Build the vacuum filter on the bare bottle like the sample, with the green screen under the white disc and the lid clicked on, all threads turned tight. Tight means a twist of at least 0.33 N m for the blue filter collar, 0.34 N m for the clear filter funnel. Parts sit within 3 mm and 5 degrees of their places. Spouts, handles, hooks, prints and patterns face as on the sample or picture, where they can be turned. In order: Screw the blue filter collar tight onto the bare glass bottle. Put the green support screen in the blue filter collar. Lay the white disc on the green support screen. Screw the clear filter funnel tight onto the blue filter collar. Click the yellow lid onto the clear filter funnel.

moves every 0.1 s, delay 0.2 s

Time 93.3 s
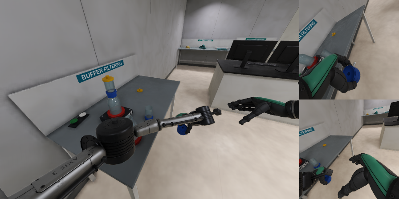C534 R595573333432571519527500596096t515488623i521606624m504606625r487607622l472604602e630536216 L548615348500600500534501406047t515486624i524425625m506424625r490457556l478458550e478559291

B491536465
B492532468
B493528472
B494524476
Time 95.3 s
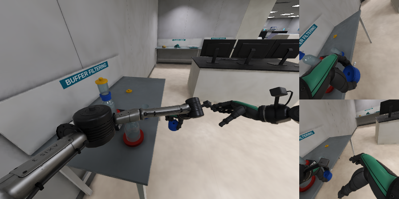C534 R572581337423563513517500599096t515488623i521606624m504606625r487607622l472604602e629546225 L529602347500600501543501410047t515486624i524425625m507424625r490457556l478458550e458551300

R449518509501493507500 L455468498499493501500e462488503
R449517509501493507500 L454468498500493501500e462481501
R449518509501494507500 L454468497500493501500e461470499
R448517509501494507500 L454468497499493500500e462461496
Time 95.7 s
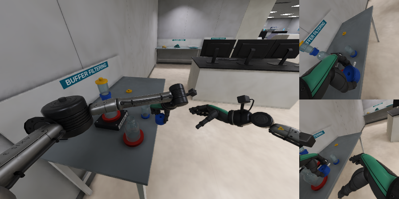C534 R550588340416554505506500600096t515488623i521606624m504606625r487607622l472604602e624559236 L510588346500600501551501414047t515486624i524425625m507423625r490457556l478458550e441545301

R448518509500493507500 L453469497499493500500e461458491
R449518509500494507500 L452471498499493501500e461458486
R449518509500494507500 L452475497499493501500e464468484
R449518509500494507500 L456490497499494500500e467486485
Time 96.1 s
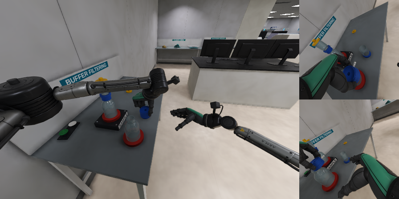C534 R527595344410544497496500600096t515488623i521606624m504606625r487607622l472604602e615571248 L491576345500600501559501420047t515486624i524425625m507423625r490457556l478458550e424529298

R449517509500494507500 L463506497499495500500e473500488
R452517506499496505500 L477516499
R457515502499497503500 L491518500500498500500
R468512499 L499511499
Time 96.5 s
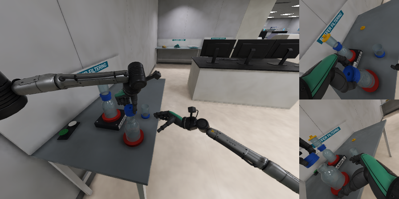C534 R506602347407535488487500599096t515488623i521606624m504606625r487607622l472604602e600582258 L475576343500600500565500424047t515486624i524425625m507423625r490457556l478458550e413526292

R478509498500500501500 L501503499500500501500
R490504498
hold
R500499500
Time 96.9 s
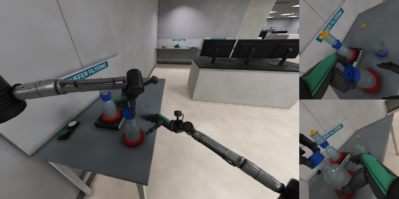C534 R495607347407534487486500599096t515488623i521606624m504606625r487607622l472604602e593585261 L475579343499600500565501424047t515486624i524425625m507424625r490457556l478458550e413528293

hold
hold
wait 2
R489505499 L501510502
R477510498 L502519505
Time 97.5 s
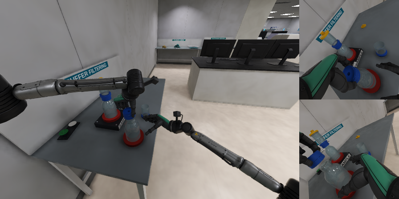C534 R495606347407534487486500599096t515488623i521606624m504606625r487607622l472604602e593585261 L475579343499600500565501424047t515486624i524425625m507424625r490457556l478458550e413528293

R470512497 L501520504
R471511497 L500513501
R474510496 L500506499
R477509496
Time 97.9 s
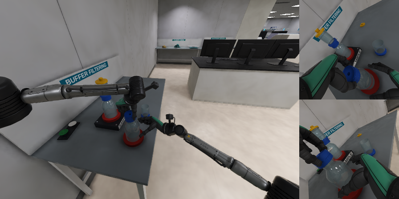C534 R484611345407534487486500599096t515488623i521606624m504606625r487607622l472604602e586587263 L476586345499600500565501424047t515487624i524426625m507424625r490457556l478458550e414531293

R482506498
R488504499
R495502500
hold
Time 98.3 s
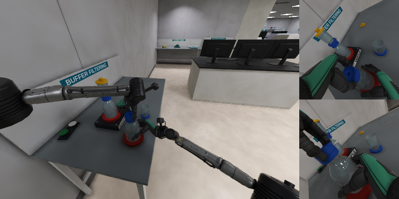C534 R476614344407534487486500599096t515488623i521606624m504606625r487607622l472604602e581588265 L476586345499600501565501424047t515487624i524426625m507424625r490457556l478458550e414531294

R500500500
hold
Rt500502501i500498501m500497500r500497500l500498501
Rt500508501i500492501m500492500r500492500l500494503
Rt500511501i500489501m500488500r500488500l500492504 L500502499499501499500
Rt500512500i500487500m500488500r500488500
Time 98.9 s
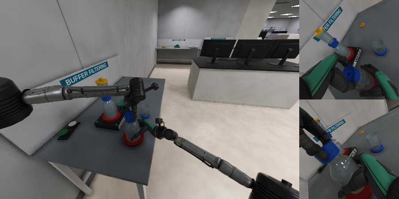C534 R476614344407534487486500599096t515489624i521604625m504604625r488605622l472603603e581588265 L476586345499600501565501424047t515487624i524426625m507424625r490457556l478458550e414531294

Rt500512500i500489500m500488500r500488500l501495502 L500502499500504500500
Rt500505501i500499500m500499500r500499500l501495502 L501503499499522500500e482498490
Rt500517501i500494501m500497500r500498500 L501503499499542499500
Rt501529500i500488501m500494500r500497500l500498501 L501503498499552499500
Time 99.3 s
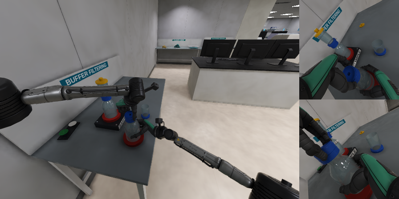C534 R476614345407534487486500599080t515498624i521593625m504594625r487594621l472595607e581588265 L476586345499600501561502420047t515487624i524426625m507424624r490457556l478458550e411531292

Rt502532499i499485501m500492500r500495501 L501503498499554499500e463504472
Ri499483501m500490500 L501504498498555500500
R500500500t502531498l500499501 L501504497499554500500
Rr501495500 L501503497499551499500
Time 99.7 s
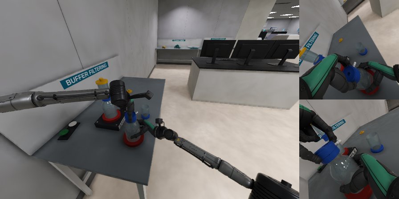C534 R476614345407534487486500599079t515501625i521594625m504595625r487595622l473592608e581589265 L476586345499600501491501400047t516487624i523426625m506424624r490457556l478458550e396532281

Rr501496500 L501503498498547499500
L501504498498545499500i498514497m501514497
L500504498499545500500e505506506
L500504498499547500500e511507512
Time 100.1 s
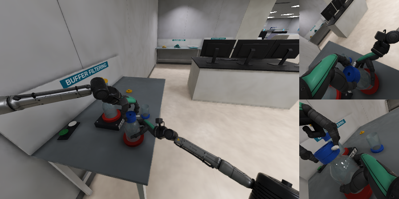C534 R476614344407534487486500599078t515501625i521594625m504595625r487595621l473589609e581589265 L476586344500600501427500431047t515487624i523426625m506425624r490457556l478458550e392535277

L500504498499550500500e519509519
Re502497502 L500503498498553501500
L500503498499554501500
L500503499499555501500
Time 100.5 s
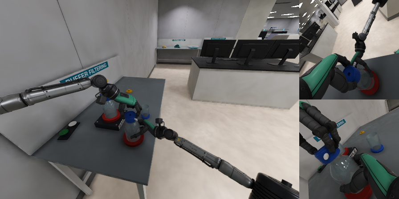C533 R476615345407534487486500599078t515501625i521594625m504595625r487595621l473589609e581588266 L476587344501600501400501494047t516487624i524426625m507425624r490457556l478458550e399538284

L500503499499555501500e547502529
L500503499499548501500
L501502499499528501500
R500500500500500500500 Lt499469493i497513497m500512497
